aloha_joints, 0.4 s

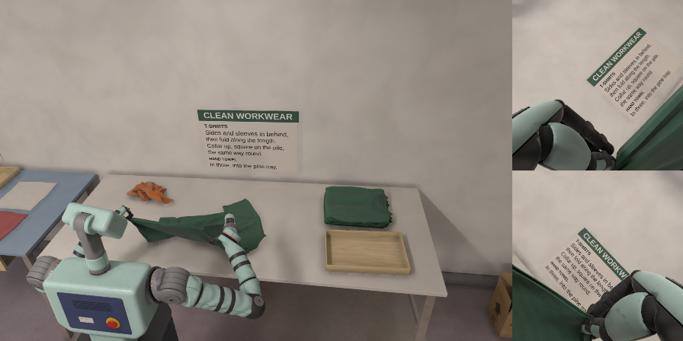R joints 14 55 -3 122 42 -52 47, 531 -312 264, 61 10 -79, 77 13 62, 0, tips 14 35 105, 19 41 105, 3 36 105. L joints 23 26 -7 115 35 -59 29, 570 196 237, 62 -17 -77, -74 21 -64, 0, tips 12 -29 105, 18 -41 105, 3 -40 106. Torso joints 291. Base. Camera -796 -719 1449, 82 17 -55, 16 -99 -6
[0.405, 0.460, -0.117, 2.014, 0.617, -1.031, 0.499, 0.00, 0.012, -0.029, 0.105, 0.018, -0.041, 0.105, 0.003, -0.040, 0.106, 0.246, 0.966, -0.051, 2.128, 0.734, -0.913, 0.812, 0.00, 0.014, 0.035, 0.105, 0.019, 0.041, 0.105, 0.003, 0.036, 0.105, 0.291, 0.000, 0.000, 0.000]

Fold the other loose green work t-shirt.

[0.422, 0.442, -0.131, 2.002, 0.598, -1.044, 0.504, 0.00, 0.019, -0.072, 0.079, 0.014, -0.015, 0.089, 0.005, -0.024, 0.095, 0.237, 0.979, -0.047, 2.097, 0.747, -0.871, 0.789, 0.00, 0.019, 0.074, 0.077, 0.013, 0.012, 0.086, 0.005, 0.024, 0.095, 0.291, -0.023, 0.057, -0.001]
